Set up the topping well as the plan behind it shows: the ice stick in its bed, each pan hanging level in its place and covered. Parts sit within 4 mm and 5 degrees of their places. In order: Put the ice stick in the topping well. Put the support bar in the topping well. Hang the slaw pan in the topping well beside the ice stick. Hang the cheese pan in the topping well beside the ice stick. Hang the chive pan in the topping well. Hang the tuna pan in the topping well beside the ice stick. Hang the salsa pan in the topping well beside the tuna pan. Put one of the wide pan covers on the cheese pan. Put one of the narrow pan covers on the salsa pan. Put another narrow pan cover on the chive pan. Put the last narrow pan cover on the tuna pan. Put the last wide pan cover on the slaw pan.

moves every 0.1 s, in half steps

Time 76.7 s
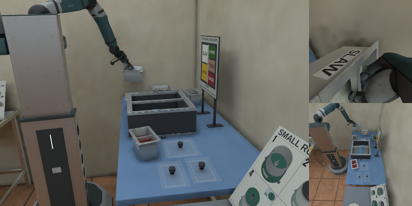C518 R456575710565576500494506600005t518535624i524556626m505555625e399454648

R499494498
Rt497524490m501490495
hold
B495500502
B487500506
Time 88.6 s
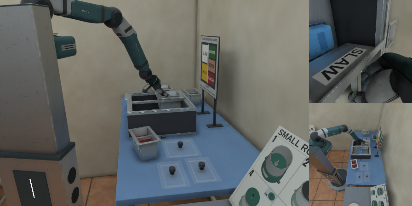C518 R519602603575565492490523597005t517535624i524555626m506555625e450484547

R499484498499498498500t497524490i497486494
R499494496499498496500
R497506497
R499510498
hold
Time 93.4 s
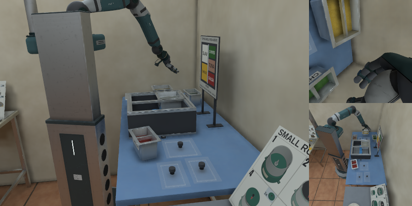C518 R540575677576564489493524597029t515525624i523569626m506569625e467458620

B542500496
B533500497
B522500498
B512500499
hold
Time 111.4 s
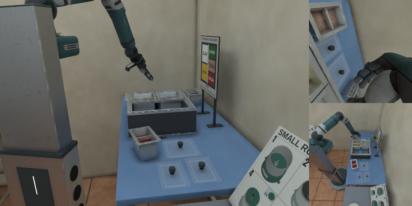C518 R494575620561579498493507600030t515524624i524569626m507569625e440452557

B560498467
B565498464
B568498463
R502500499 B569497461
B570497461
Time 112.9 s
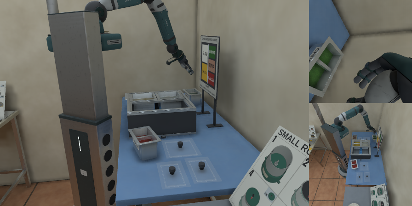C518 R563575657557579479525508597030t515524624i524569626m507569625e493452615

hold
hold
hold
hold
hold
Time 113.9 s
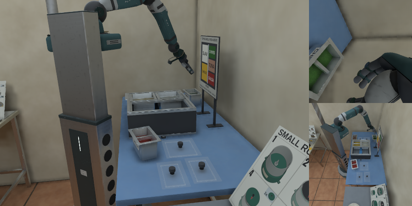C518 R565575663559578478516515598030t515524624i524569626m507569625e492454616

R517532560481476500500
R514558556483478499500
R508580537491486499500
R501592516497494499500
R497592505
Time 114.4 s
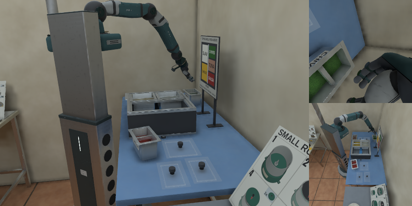C518 R568594672562575478504525597030t515524624i524569626m507569625e493475621

R496582501
R496566501
R498548501
R498526501
hold
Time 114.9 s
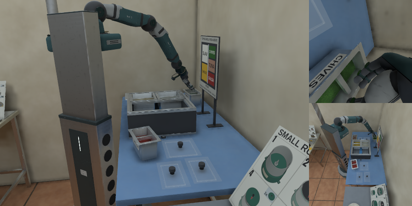C518 R568607672563575478504524597030t515524624i524569626m507569625e492491621

hold
hold
hold
R500500500
R500508500
R500522500
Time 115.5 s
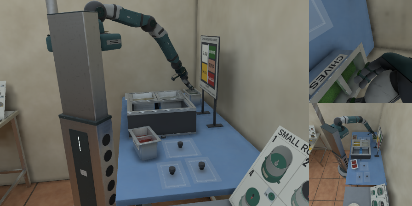C518 R568608672563575479504524597030t515524624i524569626m507569625e492492621

R501534502
R501538502
R501538502
R498534501
R498526501
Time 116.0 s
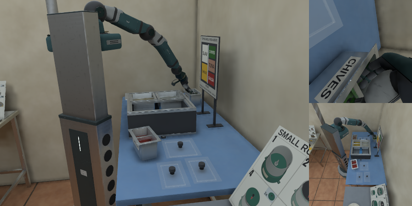C518 R568617673563575479504524597029t515524624i523568625m507569625e489504619

hold
hold
Rt500505500i501497501m500494500
hold
Rt500505500i501497501
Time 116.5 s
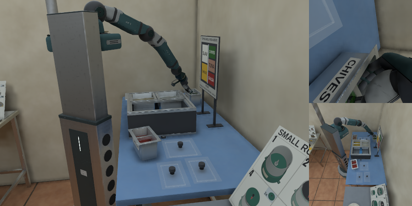C518 R568618673563575479504524597021t515528624i523563625m507564626e489506619

Rt500504500i501495500m499494500
Rt500504500i501495500m500494500
Rt500504500i501495500m500494500
Rt500504500i501496500m500494499
Rt500501500i500501500m500499499
Rt501510497i499497498m499495497
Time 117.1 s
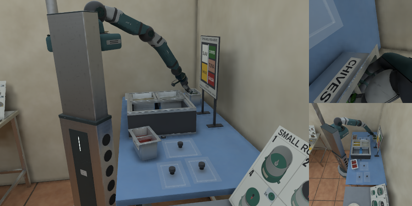C518 R568618673563575479504524597010t515531625i524556625m507557626e489506618

Rt502520493i498493497m499491495
Rt503525490i498489496m499488494
hold
Rt503524490m499487494
hold
Ri498490496
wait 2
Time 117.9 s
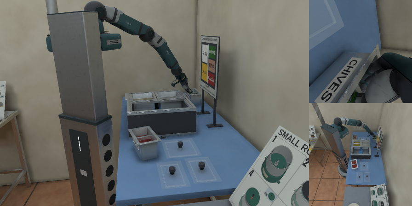C518 R568618673563575479504524597007t515534624i523555624m506557625e489506618

R501484497
R501464497
R504448501
R502442499
R502434499
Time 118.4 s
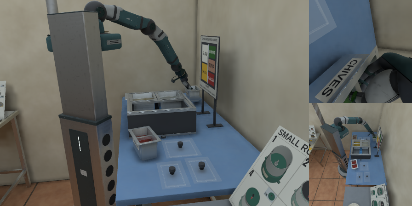C518 R567610673563575479504524597006t516535623i523556625m506557625e491494620

R502424499
R502412499
R502400499t501522491i498488495m499488495
R502398499
R502408499
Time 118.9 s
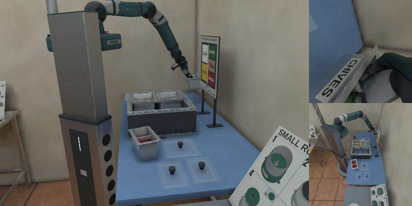C518 R568587673563575479504524597006t516535623i524556625m506557625e492470621

R502428499
R502446499
R501470497
hold
hold
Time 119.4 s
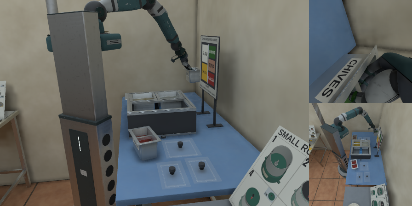C518 R568575673563575479504524597006t516535623i524556625m506557625e491460620

hold
hold
B496500503
B487500508
B478500514
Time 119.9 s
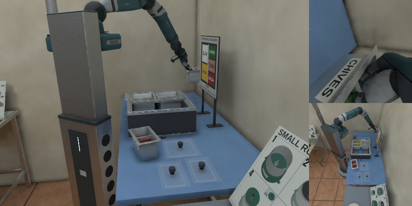C518 R566576673563575479503525597006t516535623i524556625m506557625e490460619

B469499519
B461499525
R496496501 B453499528
B446498531
Rt500522492i497487495m499488494 B440498535
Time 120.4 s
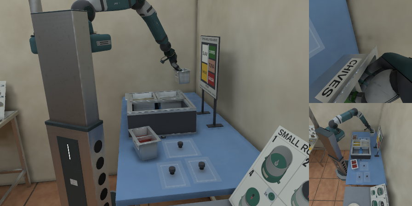C518 R544575666564575485494524597006t516535623i524556625m506557625e473460606

B436498537
B432498539
B430497542
B429497542
B429497541
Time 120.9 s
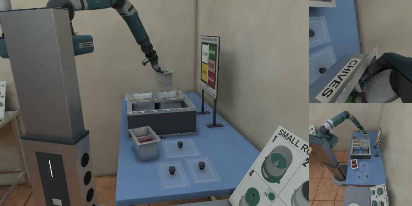C518 R510575651566575495480524595006t515535624i523556625m506556625e449460581

B430497539
B432497539
B437498536
B443498533
B448498530
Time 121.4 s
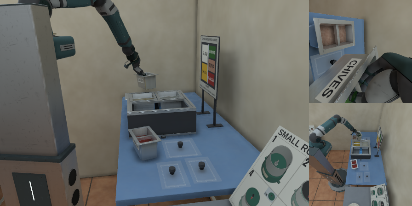C518 R480575632566575504467524591006t515535624i523556625m506556625e430460554

B455499526
B463499520
B471499517
R503502503 B480499512
B489499505
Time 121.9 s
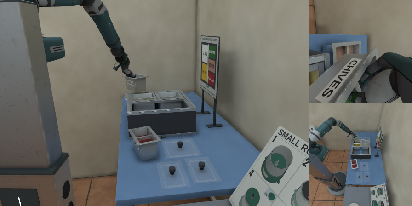C518 R466575620565575509460524588006t515535624i523556625m506556625e421460539

hold
hold
hold
Rt500522491i498487494
R499496496
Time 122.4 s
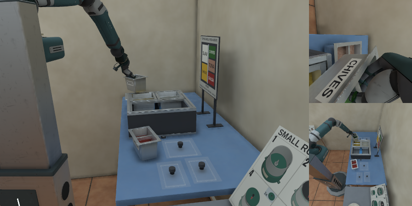C518 R466575619565575509460524588006t515535624i523556625m506556625e421460538

hold
hold
hold
hold
hold
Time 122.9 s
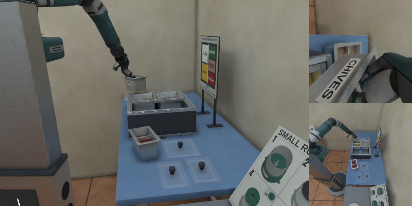C518 R466575619565575509460524588006t515535624i524555625m506557625e421460538

R511498482500504500500 B500500500
R525498460500508500500
R539496437503512501500
R549498419503516501500
R552498408503518501500
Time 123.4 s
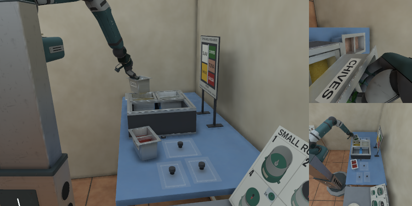C518 R474575605565576504468522592006t515535624i524555625m506557625e426455534

R552498401501520502500
R549498398501520502500
R546498395503520501500
R543498392503522501500
R538498391503522501500
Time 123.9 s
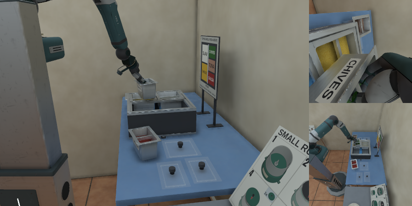C518 R485575577564577494486519597006t515535624i524555625m506557625e435447525

R533500395501520502500
R527498403501518502500
R519498422503516501500
R513500441502512499500
R509516468
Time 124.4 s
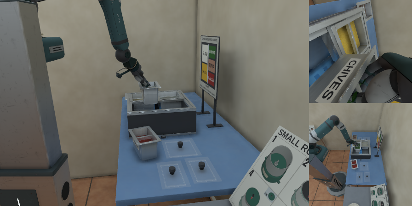C518 R490576557562578487499518598006t514535624i524555625m506557625e441443517

R506532487
R503546497
R501552497
R499550498
R499548498
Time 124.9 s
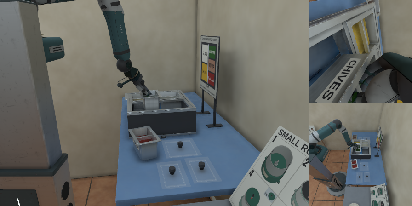C518 R491589556562577486500518598006t514535624i524555625m506557625e445454519

R499546498
R500546500i497487494
R500542500500500500500
R498534501
R498518501
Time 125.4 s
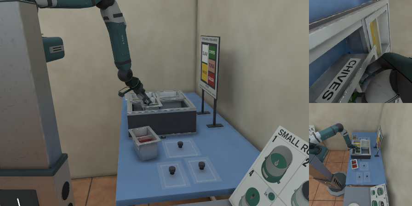C518 R491600556562577486500518598006t514535624i524555625m506557625e447465521

hold
hold
hold
R497504499501502502500
R497510499503504503500
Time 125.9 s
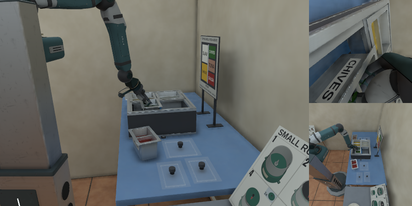C518 R490601556561578486500518598006t514535624i524555625m506557625e447466521

R499512498
R499512498
hold
R500502500
Rt502522491i496486494
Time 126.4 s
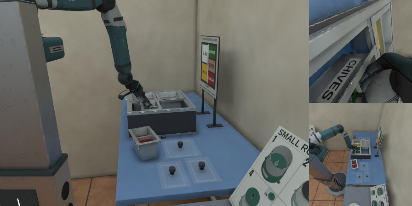C518 R490603556561578486501517599006t514535624i524555625m506557625e447469521

R500498500500500500500
R502498499
R517498501497500499500
R534498502496500499500
R547498504494500500500
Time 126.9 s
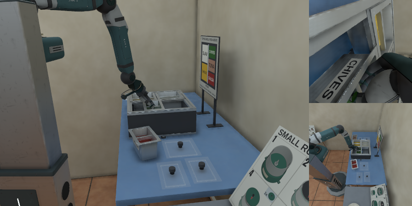C518 R495603556561578484502519598006t514535624i523555625m506557625e448470520

R554498506493500498500
R559496506495500497500
R561496506495500497500
R558498504493500498500
R558498504494500500500
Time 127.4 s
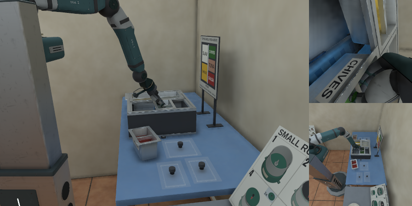C518 R511603558562576480502524597006t515534624i523555625m505556625e451474517

R560498504493500498500
R560500504
R560500504495500497500
R558500504496500499500
R554500504496500499500
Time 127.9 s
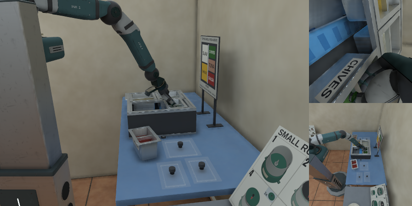C518 R526604560562575476502529596006t515534624i523555625m505556625e454482514

R547502502496500499500
R529502499
hold
hold
hold
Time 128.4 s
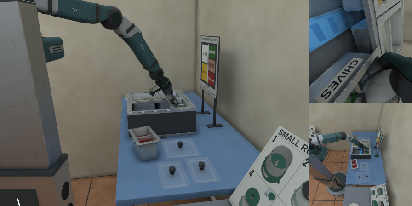C518 R530604561561575475502530595006t515533624i523554625m505556625e454487512

R503500495500502500500
R503500495i498488494m500490495
R504500494500502500500
hold
R504500494
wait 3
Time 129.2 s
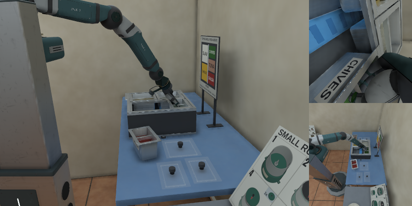C518 R530604561560576475504529596006t515533624i523554624m506556625e454486513

R504498494500502500500
hold
hold
hold
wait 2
R506498494t500524490m500491496
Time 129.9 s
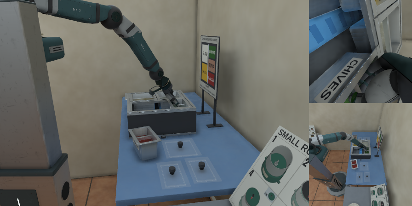C518 R530604560560576475504528596006t515533624i523554624m506556625e454486512

R506498492
hold
R503500497498500501500
hold
R501500497500500500500t500521492i497488495m499492497
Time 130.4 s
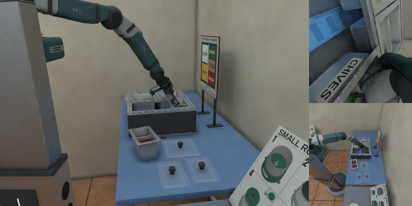C518 R531604560560576474505529596006t515534624i523554624m507556625e455487512

R501500496t500510497i499495498m499496499
Rt500499500i500501500m500501500
Rt500497500i501503500m500502500
Rt500496500i500505500m501505500
Rt500492500i501511501m500510500
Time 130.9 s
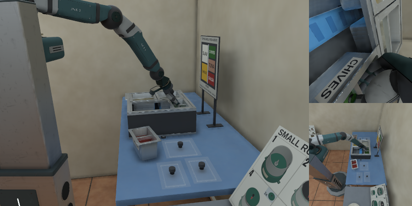C518 R531604560560576474505529596013t515530624i523557624m507560625e455486512

Rt500494500i500513501m500511500
Rt500497500i500513501m499506500
Ri500513501
Ri501511501
Ri502510502
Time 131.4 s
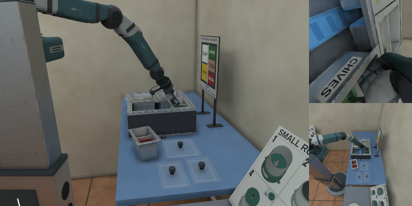C518 R531603559560576474505529596026t515526624i523567624m507568625e455486512

R500490500i502509502
R500472500t500498500i502511502m500501500
R502452499i501505501
R502436499i500497500
R500424500i499493500m500501500
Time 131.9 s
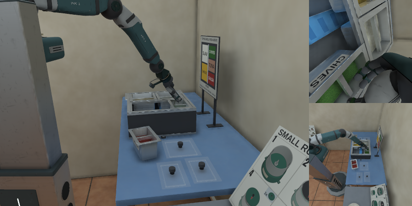C518 R531592559560576474505529596032t515524624i524574626m507569625e455476512

R500414500
R485418486504504501500
R460430469510510499500
R439456455514512498500
R425482444518514496500
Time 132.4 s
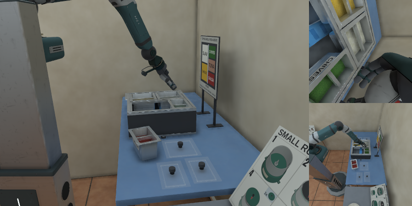C518 R521575553560577477512520597030t515524624i524569626m507569625e452453510

R425498444520516498500
R430502447518516498500
R442502456515512500500
R458500467510508499500
R477502480506504498500
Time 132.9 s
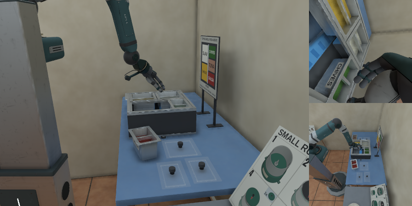C518 R505575542559579482522506597030t515524624i524569626m507569625e450445508

R491502492502502499500
hold
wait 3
R498500501
R499500503
R499500503
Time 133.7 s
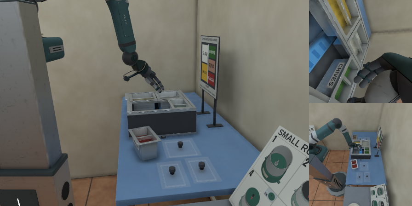C518 R505575542559579482523506597030t515524624i524569626m507569625e450445508

R498500501500500500500
hold
hold
B501500503
B507500514
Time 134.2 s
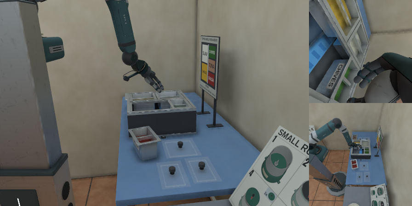C518 R504575543559579482522506597030t515524624i524569626m507569625e450445509

B516500532
R498502507 B524501550
B530502561
B532502564
B529502558
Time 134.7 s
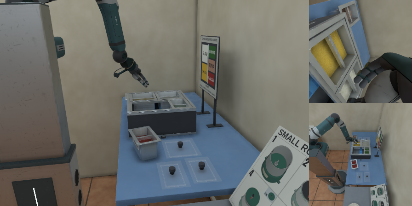C518 R482575579561579494502506600030t515524624i524569626m507569625e438445532

B524501549
B516501533
B508500515
R503498497 B508500503
B517500498
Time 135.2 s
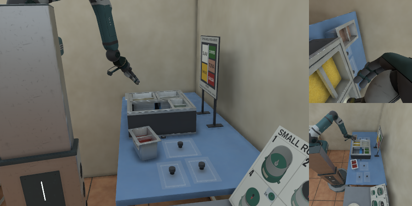C518 R471575593561579499494505600030t515524624i524569626m507569625e428445545

B530500499
B542500500
B551500501
B558500501
B563500501
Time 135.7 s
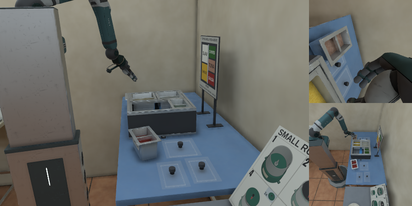C518 R465575618561579499494505600030t515524624i524569626m507569625e423445567

B565500502
R499502503 B564500502
R499500498 B562500502
B556500501
B547500501
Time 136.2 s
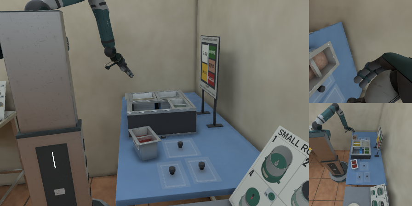C518 R457575650562579499494506600030t515524624i524569626m507569625e415445600

B537500501
B525500500
B513500500
hold
hold
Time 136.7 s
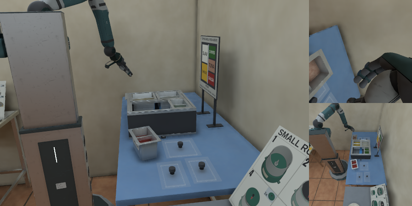C518 R455575659562579499494506600030t515524624i524569626m507569625e413445611

hold
hold
R502516499
R505532496
R504550494501500497500
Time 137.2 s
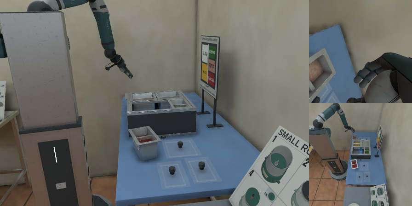C518 R456579659562579499494506600030t515524624i524569626m507569625e414448612

R503564497
R502578499
R500584500500500500500
R498580501
R498570501
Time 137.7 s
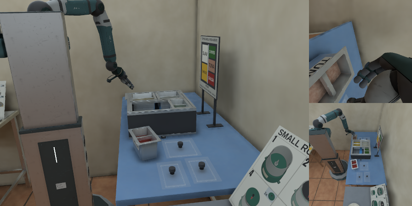C518 R456600658562578499494506600030t515524624i524569626m507569625e417467615

R498554501
R498538501
R498520501
hold
R498500501
hold
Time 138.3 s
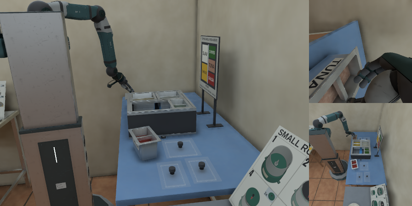C518 R456607658562578500494505600030t515524624i524569626m507569625e417476616

hold
hold
hold
R499498503
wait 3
R499514498
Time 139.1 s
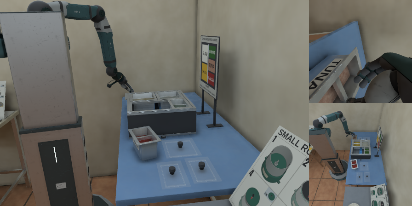C518 R456607659562578500494505600030t515524624i524569626m507569625e417476616

R501530497
R501538497
R500538500
R499536498
R499530498
